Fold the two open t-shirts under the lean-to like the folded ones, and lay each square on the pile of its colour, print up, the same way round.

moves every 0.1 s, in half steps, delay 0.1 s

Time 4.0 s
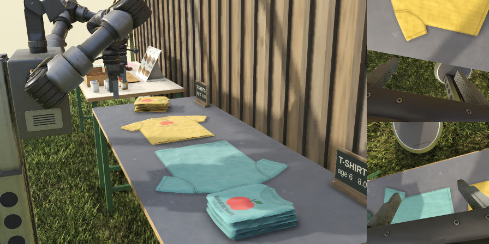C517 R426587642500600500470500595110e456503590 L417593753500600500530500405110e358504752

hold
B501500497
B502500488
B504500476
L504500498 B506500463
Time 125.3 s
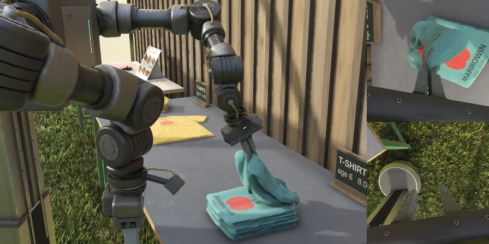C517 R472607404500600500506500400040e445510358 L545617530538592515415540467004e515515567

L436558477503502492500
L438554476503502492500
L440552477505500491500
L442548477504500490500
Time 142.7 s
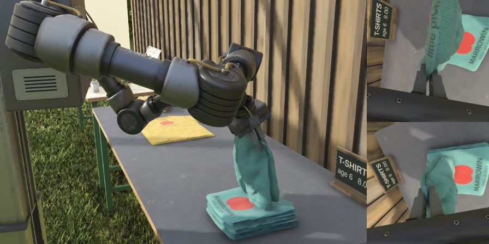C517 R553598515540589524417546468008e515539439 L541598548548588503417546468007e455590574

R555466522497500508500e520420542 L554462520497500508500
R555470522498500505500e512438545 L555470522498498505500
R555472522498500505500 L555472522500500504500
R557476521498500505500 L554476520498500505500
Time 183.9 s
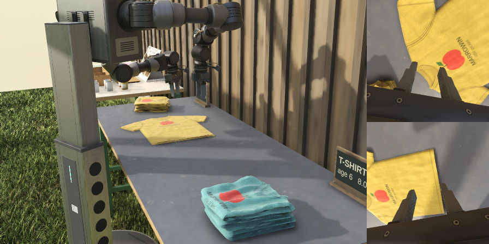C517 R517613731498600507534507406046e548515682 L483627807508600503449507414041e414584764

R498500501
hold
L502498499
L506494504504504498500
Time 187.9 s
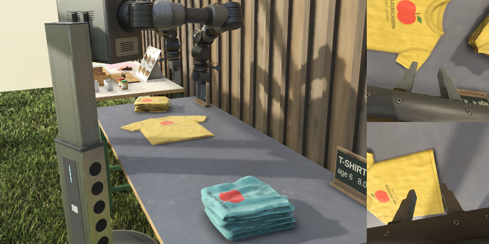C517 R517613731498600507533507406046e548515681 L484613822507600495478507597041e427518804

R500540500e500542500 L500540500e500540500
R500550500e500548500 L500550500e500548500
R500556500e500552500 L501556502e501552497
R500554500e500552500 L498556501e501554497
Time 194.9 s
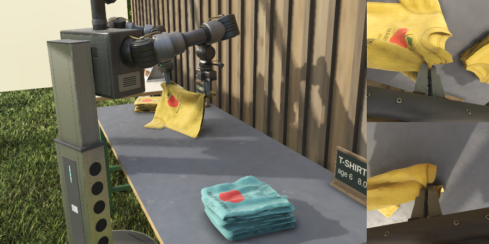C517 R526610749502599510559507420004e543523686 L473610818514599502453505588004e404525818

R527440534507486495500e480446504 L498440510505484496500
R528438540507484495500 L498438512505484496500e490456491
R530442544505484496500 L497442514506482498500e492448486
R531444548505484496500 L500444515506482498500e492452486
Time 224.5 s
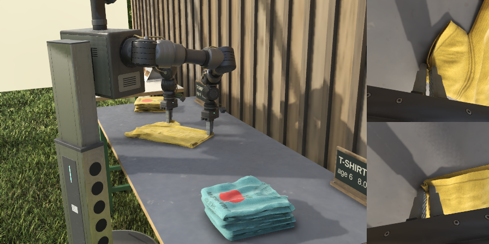C517 R527664736496600494447493415007e542562691 L472665795496600494447493416006e424563806

hold
R499504498500500500503
hold
hold
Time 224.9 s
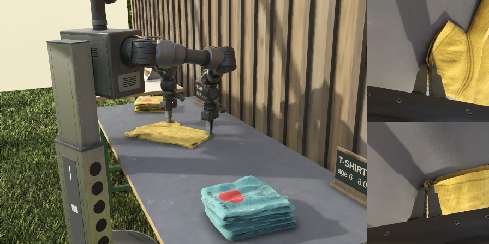C517 R527664735496600494447493415006e542562690 L472665795496600494447493416006e423563806

R500500500 L500500500
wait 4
L500502500500500500495
hold
hold
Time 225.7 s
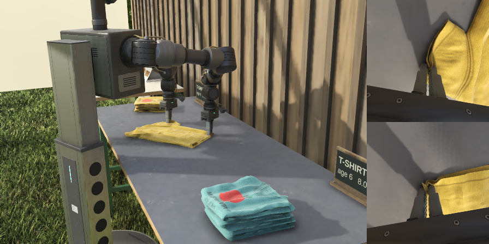C517 R527664735496600494447493415006e542562690 L472665795496600494447493416006e423563806

hold
hold
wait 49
R500496500502500499500 L500486500502500499500
R500490500504500498500 L499470498
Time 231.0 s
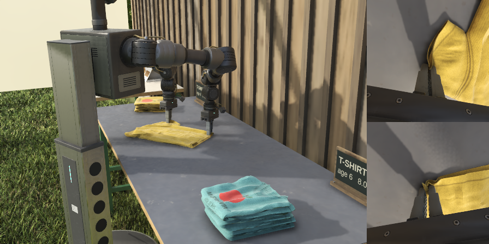C517 R527664735496600494447493415006e542562690 L472664795496600494447493416003e423562806

R499486498504500498495 L498460496504500498500
R498484496503500497500 L494458492504500498500
R498484496505500496500 L490456487503500497500
R496486495506500498500 L488452481503500497500
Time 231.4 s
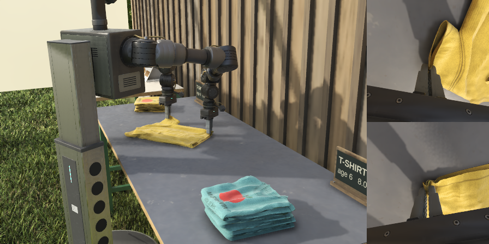C517 R527661735498600497447497415004e544560688 L471655793498600496447496415003e421557809

R495486493506500498500 L482452473504500498500
R493484490506500498500 L480450467504500498500
R492484486505500496500 L474452459504500498500
R491486484505500496500 L471452452506500498500e498466505
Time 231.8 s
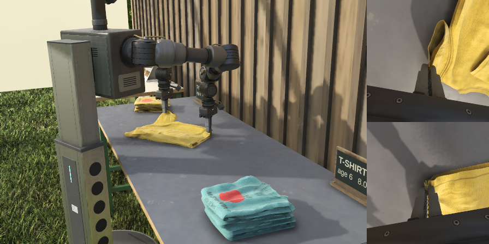C517 R526658733500600501447501415004e546558684 L467645787500600499447499415003e418551812

R491486484507500495500 L465458443506500498500e504460500
R489488483507500497500 L461464438506500498500e510452493
R488490481507500497500 L458472433504500498500e515462489
R486494478507500497500 L455482430504500498500e523476482
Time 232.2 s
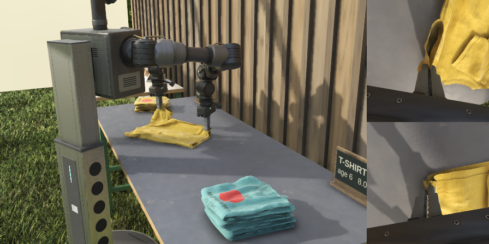C517 R523656729503600506447507415004e548557680 L459638774502600503447504415003e420542811

R487496479507500495500 L456490427505500496500e534472473
R489500479507500495500 L454500428505500496500e546478459
R489502479507500495500 L458510431506500498500
R489504479507500497500 L459518435504500498500
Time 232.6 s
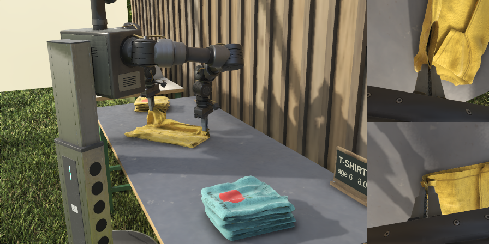C517 R521655726506599510447512416004e549557676 L451637762505600506447508416003e425538806

R489506483507500497500 L464526441506500498500e552522450
R489510485506500498500 L468534446506500498500e559510438
R492510486505500496500 L472538455506500498500e554518438
R495512487505500496500e499508494 L477540462e541532448
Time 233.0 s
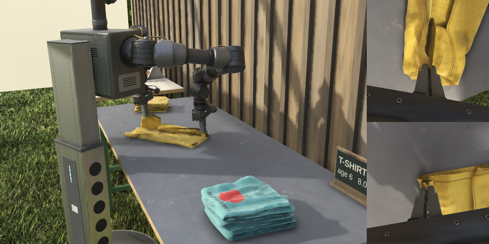C517 R519657722509598515448517416004e550560672 L443643749507599511447512416003e439542792

R494514492505500496500e501514493 L480544469503500497500
R497512497506500498500e501510491 L486542478503500497500
R497512497506500498500e500514489 L489542485504500498500
R498512496506500498500 L493540490504500498500
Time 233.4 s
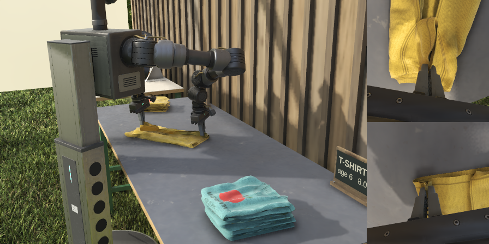C517 R518659721511598518448521417004e550562671 L440651744508599512447515416003e443550786

R497512497 L497536493504500498500e502550488
R499508498503500497500 L497530497504500498500
L497518499
R498502501
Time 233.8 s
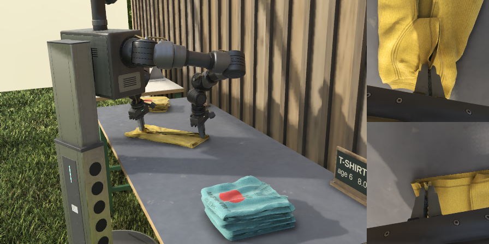C517 R518661720513597520449524418004e550564670 L439659743509599515448517417003e444560783

L500500500
L500500500
hold
hold
R499500498493500505510 L499502498494500502511
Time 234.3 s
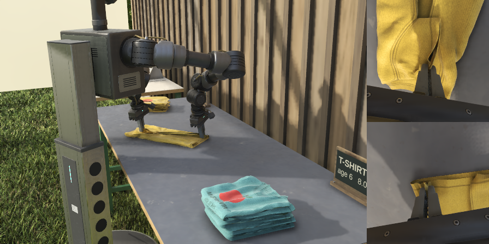C517 R518662720513597520449524418004e550564670 L439659743509598515448517417003e444560783

R498502494487500510518 L496502495489500505519
R495502493481500512500 L495502493484498509500
R495504493478500514500 L495502493482500510500
R493502490479500511500 L495502489482500510500
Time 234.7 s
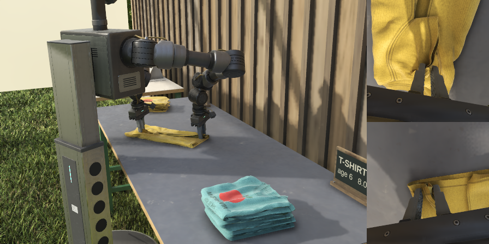C517 R517662719508599513448515416022e549563672 L439659742505599509447510416020e440560788

R492500486482500510500 L491502484484500509500
R487500479484500509500 L487502479486500508500
R485500476484500509500 L486500478488500507500
R485502474486500508500 L485500476488500507500
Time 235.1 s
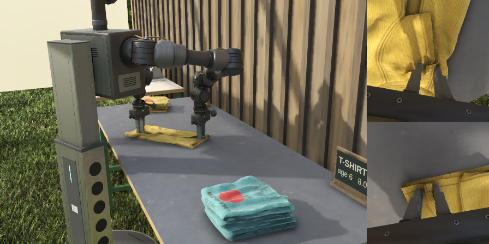C517 R516662716500600499447500415022e548562676 L437659739499600497447497415022e435562795

R483500475487500510500 L483502475487500510500
R485500474485500511500 L484502477487500510500
R486498478486500508500 L487498479488500507500
R489492485491500504500 L491490484
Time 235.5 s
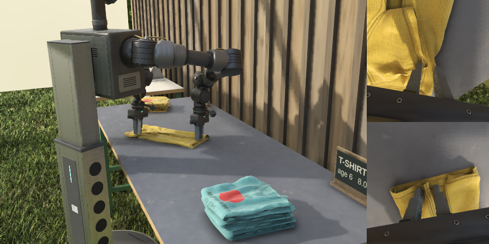C517 R512662710492599488447486416022e548563677 L434660733492599488448485416022e433565797

R493484490496500502505 L493482490498500501504
R496474500503504503500e507478491 L501474497500504496500
R496468506508508503509 L510468502501508493509
R494464518510510502500 L522464510501510491500
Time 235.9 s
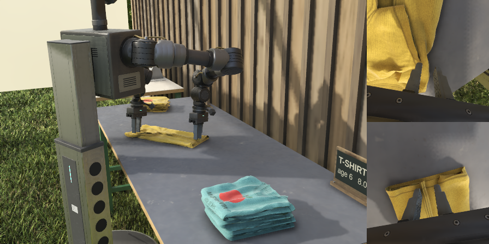C517 R511659709491599486447483417027e548561676 L433656732492599486447484417026e433563797

R492460523510510502504 L529464518500510489504
R490456533510512502500 L540460527500510489500
R488450542510512502505 L548456532500510489504
R485446552510510502500 L559452538501510491500e485440521
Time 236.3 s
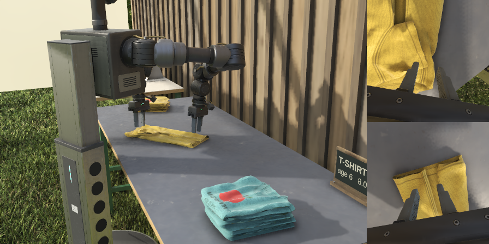C517 R509651713488599494441488420035e550556674 L438649735498599486440488421035e432555799

R485442556512510502504 L566450544502508490505
R484436565512510502500 L578444550502510488500
R484436565510510502500 L576446552500510489500
R487456547505506502500 L552464536
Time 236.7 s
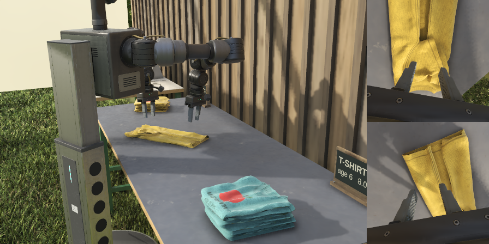C517 R506638727487599504435494425044e549548679 L454637745505599487433494426044e427541805

hold
hold
L501500497
hold
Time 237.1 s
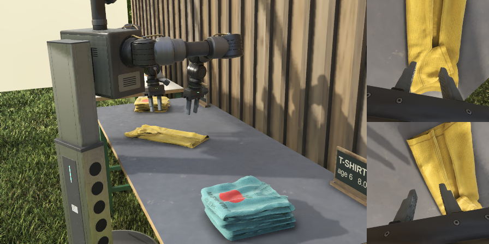C517 R505634731486599505433495426044e548546681 L459634748507599486432494427044e427540805

hold
hold
R499500503 L498502501
hold
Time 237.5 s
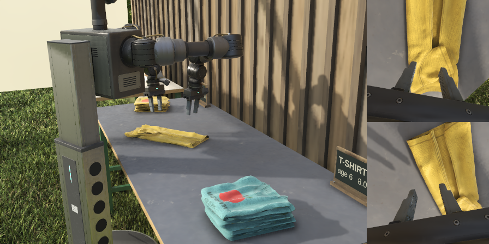C517 R505634731486599505433495426044e548546680 L459634748507599486432495427044e427540805

hold
hold
hold
B500500497
B499500493
